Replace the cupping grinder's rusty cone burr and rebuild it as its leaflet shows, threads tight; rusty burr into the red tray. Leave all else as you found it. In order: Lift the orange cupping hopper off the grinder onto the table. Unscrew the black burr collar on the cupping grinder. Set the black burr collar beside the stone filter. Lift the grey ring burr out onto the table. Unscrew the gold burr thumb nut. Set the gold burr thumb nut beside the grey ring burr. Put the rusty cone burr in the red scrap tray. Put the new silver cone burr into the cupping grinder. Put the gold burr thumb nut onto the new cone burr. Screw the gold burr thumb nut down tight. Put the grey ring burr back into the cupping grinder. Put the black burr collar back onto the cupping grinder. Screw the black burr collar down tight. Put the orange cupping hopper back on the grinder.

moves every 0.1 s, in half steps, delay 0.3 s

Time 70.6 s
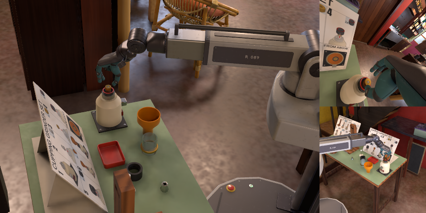C540 R466735561500600499409500542039t516524621i523580623m506576622r492531577l482531569e517683550

R500522500t500504500i500495500m500495500
Rt500499500i500493500m500498500
R499502502i500493500m500501500
Rt500503499i500497499m500498499
R501502503t501515497i499494499m500493498r500499497l501500498
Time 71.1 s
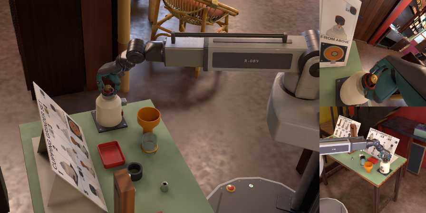C540 R465745562500600500410500543040t515519622i523575623m506574623r492531578l482532570e516691551

Rt502522495i499490498m500489497r500499496l502499496
R499502502t502520496r500499496
Rr500499496l502499496
Rr500499496l501499496
Rt502521494i499489498m499490497r500499496l501499496
Rt502525493i498487498m499488497r500499496l501499496
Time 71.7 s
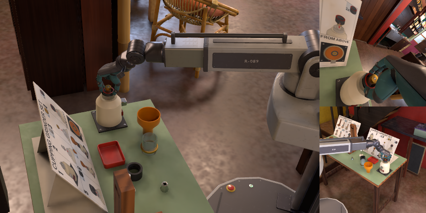C540 R465745562500600500410500543037t515520622i524571623m507572623r492530575l483531567e516692551

R499488502t502526492i498486497m499487496r500499496l501500497
R501468503m500487496r500499496l501500497
R501452503r500499496
R499444502r500499496l500501498
R501442503500502500500
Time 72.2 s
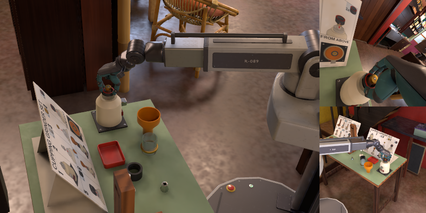C540 R465744562500600500410500543036t515520622i523571623m506572623r492529570l484530561e516691551

R504444505500504500500
R515460513500508500500r500501498
R531484523498512499500
R547514534498518499500
R561540542500526500500r499501497
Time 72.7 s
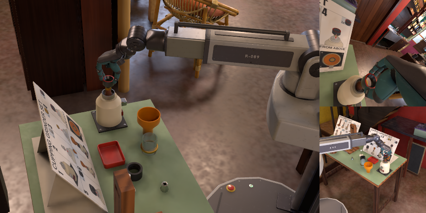C540 R465730562500600500410500544036t515520622i524571623m506572623r492528566l484531557e517679550

R564560544500534500500
R561572542501538498500
R555578541501540498500
R552584537500542500500
R545588533500542500500
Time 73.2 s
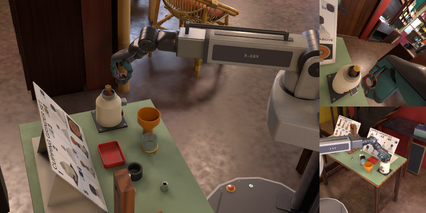C540 R479736571500600499421500561036t515520622i524571623m506572623r492529564l483531557e528684553

R540592530501540498500
R533590524501534498500
R523582516501526498500
R513568510501518498500
R506554506501512498500
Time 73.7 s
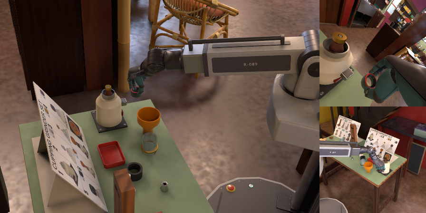C540 R492758580499600499449500586036t515520622i524571623m506572623r492529564l483531557e534702554

R502540504
R499528502
R499516502
R499506502
hold
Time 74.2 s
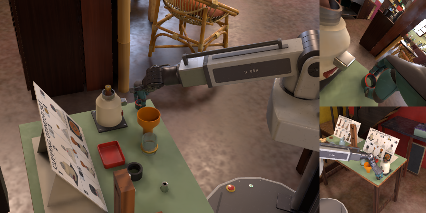C540 R496775582500600500463500593036t515520622i524571623m506572623r492529564l483531557e533717554

hold
R499500502
hold
hold
hold
R499500502
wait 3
Rt503524493i499488498m499488496
R499502502t501511498i499495500m500495499r500500499l500500501
R499504502t500499500i499500500m501500500r500500499l500500499
Ri500501500m500501500r499500500l501500500
Rr499500500l501500500
Rt500500499i500501500m500501500r500501500
Rt500499500i500502500m500502500r501500500
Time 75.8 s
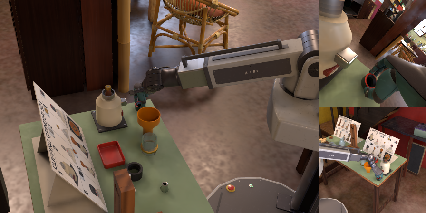C540 R496777582500600500463500593038t515519622i523572623m506573623r492529564l483531556e532718554

Rt500495500i500506500m500506500r500500502l500500502
Rt500494500i500507500m500507500r500499505l500500505
Rt500497500i500506500r500499506l499500510
Rr499502508l500500506
R499486502l500500506
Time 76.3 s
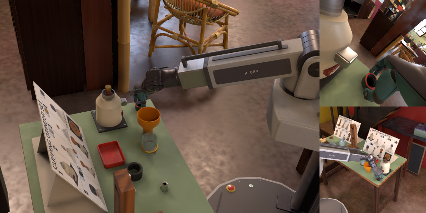C540 R496778582500600500463500593047t515515622i524577623m506578623r492529566l483531557e532718554

R499464502i500502500m500499500r499503506l500502507
R500442500500508500500t500503500i500499500m500495500
R498430499500516500500t500507500i500495500
R490416497500530500500t500510500i500491500m500495500
R480404491498546499500i500492500m500495500
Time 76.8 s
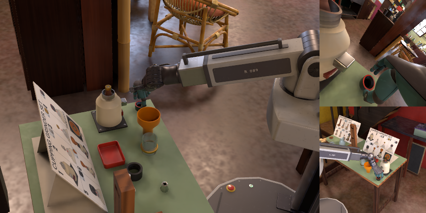C540 R496773582500600500463500593053t515513622i524582623m506581623r491531577l482532569e532715554

R468402479498560499500t501499500i500502500
R456406472500566500500t501506498i500499499m500492498r500499497l501500499
R444416465501568498500t500499500i500497500m500498500r500499499l500500501
R434426459499570497500t499500500i500497500l500500501
R423442453498566499500t501510498i499492499m500496499r500499497l500500499
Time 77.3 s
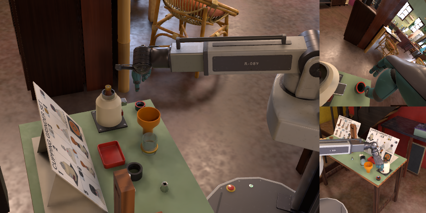C540 R491748579499600500502500600038t515521622i524576623m506573623r491532579l482532570e522696550

R416456449498560499500t500501500i500499500m500501500r500500499l500500501
R424480451498548499500
R439504462499534497500t499496501i501502500m500501501
R460524477500520500500t500502501i500497500m500496501
R483538490500508500500i500495500
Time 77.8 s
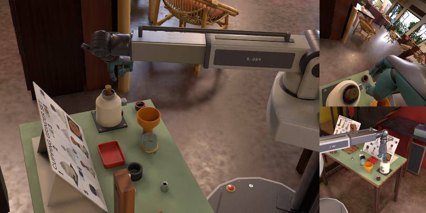C540 R474733568499600500554500584025t516528621i523569623m506568622r491531577l482532569e488681542

R498538499t500504500m500495500
R501532503t500505500i500495500m500494500
R501520503i500495500m500494500
Rt500499500i500495499m500494500
R499502502t500502499i500499500m500498499
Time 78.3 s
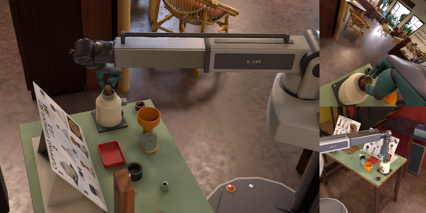C540 R466739562500600500568500574022t515528622i524566623m506565623r491531578l481532570e474686539

Rt501515495i499494498m500493496r500499497l501500498
Rt503526490i498488497m499488494r500499496l502499496
R498502503t504530487i497485496m499485493r500499496
Rt504528487r500499496l502500496
Ri498484495r500499496l502500496
Rr500499496l501500496
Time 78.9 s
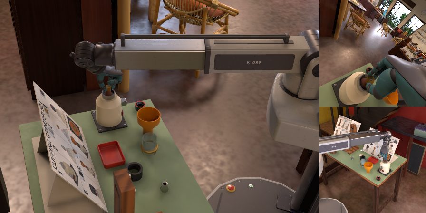C540 R466741562500600500568500574016t515531621i524563623m506561623r491531576l482531568e474689539

R498502503500494500500r500499496l501499496
R498502503500482500500r500499496l501500496
R498502503499462502500t506527487r500499496
R498502503499444502500t506527488r500499496l500500498
R498502503500424500500r500500496l500500498
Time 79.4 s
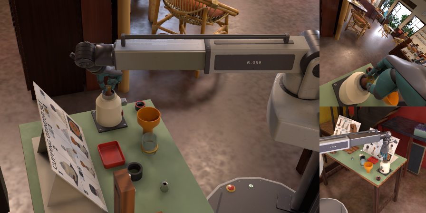C540 R466741562500600500565500576014t514532621i525562623m506560623r491529571l483530561e474689538

R498502503500408500500
R496502502499400502500
R496502502501398503500r500500497
R496502502501396503500
R496502500499396502500
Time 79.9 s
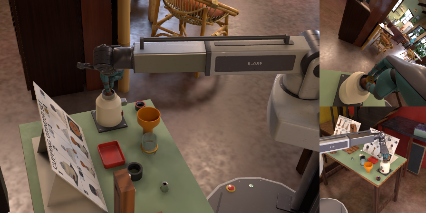C540 R466741562501600499506501600014t515532621i525562623m506560622r492528566l483531557e490688535

R496502500499396502500
R496502500501396503500
R497502498501396503500
R498502499499398502500
R499502497497398501500
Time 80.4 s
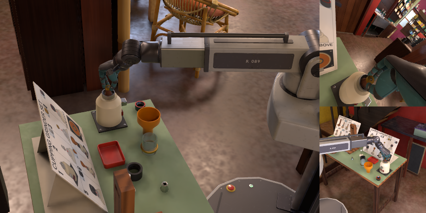C540 R466741562501600500421501561014t514532621i525562623m506560623r492528565l483531556e512688545

R499502497497398501500
R499502497497398501500t507528487i496484495r500501498
R499502497498396499500
R502502497498396499500
R502502497498396499500
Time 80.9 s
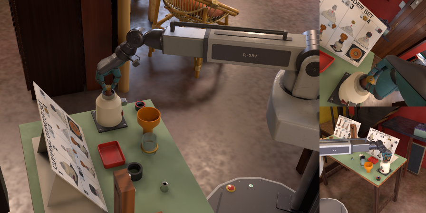C540 R465741562500600501404500471014t514532621i525562623m506560623r492528565l483531556e516688565

R502500497499396497500
R504500498499396497500
R505502499498398496500
R505500499500396496500t503528487m499489494
R504500500500410496500
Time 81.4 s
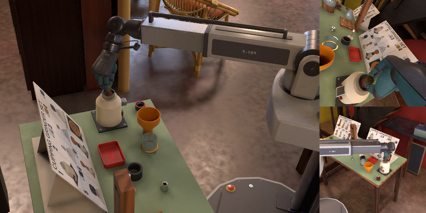C540 R465741562499600501469501405014t517531622i523563623m506559622r492529564l483531556e497688581

R504500500500432496500t502526489i499485496m500490496
R504500500499460497500t501512496i500493498m500496498r500500499
Rt500499500i499500500m501500500r500499500l499500500
R505500503501500498500i499501500m500501500r499500500l499500500
R503500502501506498500r500501500l501500500
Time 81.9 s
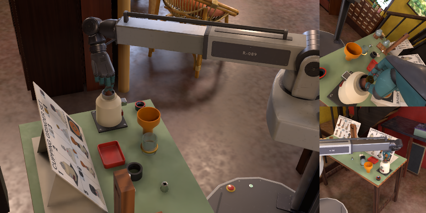C540 R465741562499600500545500410015t517531622i523563623m506559622r492529564l483531556e475688579

R502500504501522498500t500501500i500501500m500501500r500501500l501500500
R502500504501544498500t501499500i500502500m500502500
R503502502501570498500t500496499i500506500m500507500r500500502l500500502
R502500501501592498500t500494499i501507500m500511500r500500503l500500505
R501500503498604499500t499496500r500499506l500501510
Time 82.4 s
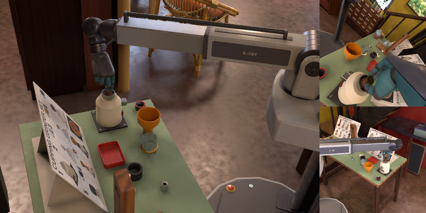C540 R465741562499600500537500407020t516528622i523564623m506561623r492529565l483531556e475688579

R502500504497606501500t499499500i501502500m500504500r500499506l500501507
R501498503500608500500r500500505
R502498501500608500500t499501500r499501503l500500505
R502500501500608500500r499501502
R502500501502608501500r500501502l500500504
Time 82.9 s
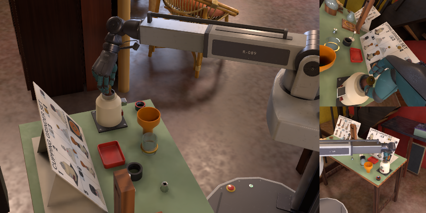C540 R465741562500600500453500412033t516523621i524571623m506572623r492528572l483531564e496689582

R499498502502608501500r500501502l500501502
R499498502501606503500l500501502
R500500500501606503500r499501501
R500500500502606501500l500501502
R499498502502608501500
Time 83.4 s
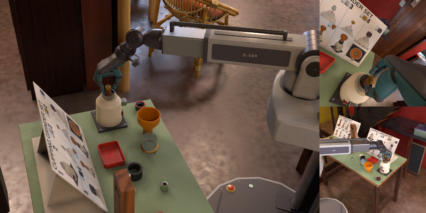C540 R465741562501600499400501491033t515524622i524571623m506571623r492530577l482531569e515688566

R499498502503608499500
R498498503503608499500
R498498503503608499500
R498498503503608499500t500503500i500496500m500497500
R499498502503608499500t500504500i500495500m500496500
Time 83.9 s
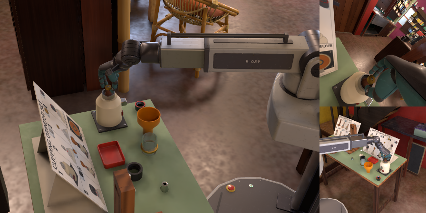C540 R466741562500600498437502578033t515524622i524571623m506571623r491531578l481532570e512688544

R499498502501608498500i500495500m500496500
R499498502501608498500t500503500i500495500m500496500
R498498503502592497500t500503501i500495500m500496501
R498498503502574497500t500503500i500494499m500496500
R501498503501546498500t500504500i500499500m500495500
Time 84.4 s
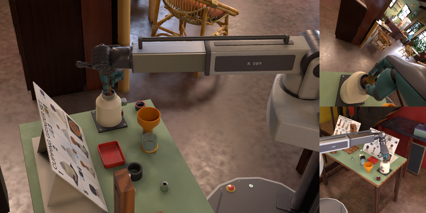C540 R465741562499600499530502595024t515527622i524566623m506567623r491531578l481532570e489688535

R501498503499518497500t500505500m500499500
Rt501508497i499496499m500496498l501500500
R501498503500502500500t502519493i498488497m500491496r501499496l501499497
Rt503528487i497483495m500485493l502499496
Rr500499496
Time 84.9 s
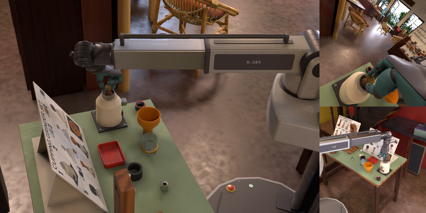C540 R465741562500600500569500572018t515530623i524564623m506563623r491531578l481532570e474689539

Rt503528487i497484495r500499496l502500496
Rt502523490i498487496m499489495r500499496l502500496
Rt501520492i498488497m499491496r500499496l501499496
R502496504i498489497r500499496l501499496
Rr500499496l500500496
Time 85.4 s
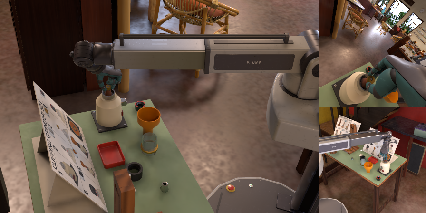C540 R465741562500600500570500571015t516532622i524562623m507562622r492530573l483531565e473689539

Rt502523491i497487497m499490496r500499496
Rt503526488i497486496m499488495r500499496
Rt503529486i497485495m499487494r500500496l500501498
R501496503500492500500t503527488i498486496m500489495
R501496503500470500500t502525490i498487497m500490496
R501498503500444500500t502523490i498488497m500491496r500501497
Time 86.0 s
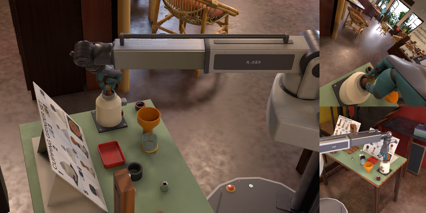C540 R465741562500600500570500571015t515531622i524562623m506561622r492528567l483531558e474688539

R501498503500420500500t502520492i498490497m499492496
R501498503500402500500t503521491m499491496
R501498503501394503500
R501496503501392503500t503521492m500492497
R501496503501392503500t502520492
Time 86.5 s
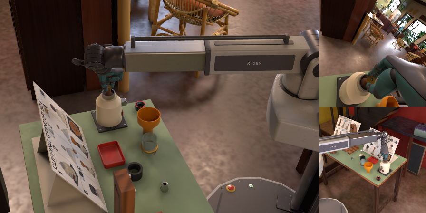C540 R465741562501600499538500592015t515531622i525561623m506561623r492529564l483531556e483688536

R501498503501394503500
R501498503499394502500
R500498500499394502500
R500498500499392502500
R501498503498394503500
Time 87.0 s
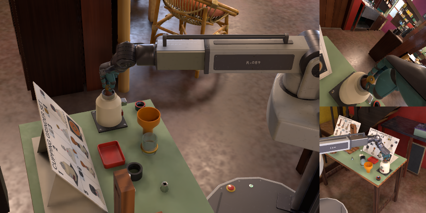C540 R465741562501600500436501577015t515532622i525562623m505562623r492529564l483531556e508688541

R501498503498394503500
R499498502497392501500t503518493
R499496502497392501500
R499496502497392501500
R500498500497394501500
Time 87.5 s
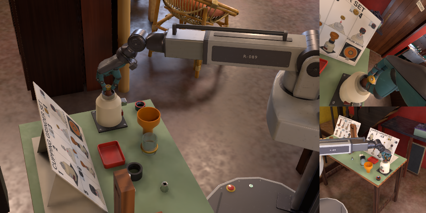C540 R466741562501600501401501489015t515532621i525563623m505562623r492529564l483531556e517688561

R500496500496394500500
R500496500497392498500
R500496500498392499500
R502496501498394499500
R502496501499400497500
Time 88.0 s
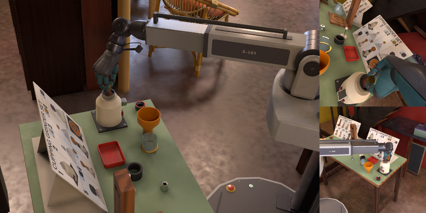C540 R465741562499600501456500410015t515532621i525562623m505562623r492529564l483531556e501688580

R502496501499418497500
R502496501501444498500t501513496i498493499m500494498r500500499
R503496499501472498500t500503499i500498499m500499499r500500499
R502496501501494498500t500500499i500501500m500501500r499500500
R502498501500504500500t500500499r499500500
